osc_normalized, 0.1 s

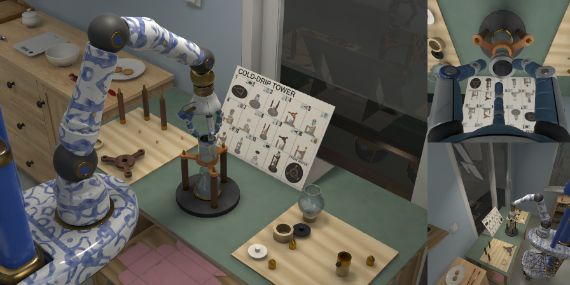R 485 -53 253, 4 -3 -100, 50 86 0, 53, tips 0 -34 146, 30 17 146, -30 18 147. Base. Camera -562 -1105 1256, 59 57 -57, 69 -72 -1

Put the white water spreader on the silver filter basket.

[-0.036, -0.114, 0.008, 0.000, 0.000, 0.000, 0.47, 0.000, -0.013, 0.003, 0.009, 0.007, -0.003, -0.010, 0.007, -0.002, 0.000, 0.000, 0.000]
